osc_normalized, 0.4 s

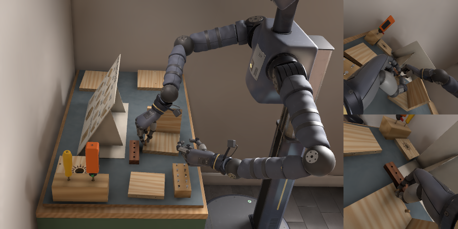R 559 95 58, 1 0 -100, 91 42 1, 0, tips 15 37 124, 16 56 125, 6 45 63, -10 43 56, -22 41 51. L 414 224 158, 34 -94 0, -94 -34 0, 10, tips 18 -29 107, 18 -65 108, 6 -43 74, -10 -40 66, -21 -40 59. Base. Camera 641 1447 1093, -11 -83 -55, -99 8 8

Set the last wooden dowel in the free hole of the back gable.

[0.000, 0.000, 0.000, 0.000, 0.000, 0.000, 0.91, -0.002, -0.033, 0.004, -0.007, 0.032, 0.004, 0.000, 0.000, 0.000, 0.000, 0.000, 0.000, 0.000, 0.000, 0.000, 0.000, 0.000, 0.000, 0.000, 0.000, 0.000, 0.80, 0.000, 0.000, 0.000, 0.000, 0.000, 0.000, 0.000, 0.000, 0.000, 0.000, 0.000, 0.000, 0.000, 0.000, 0.000, 0.000, 0.000, 0.000]
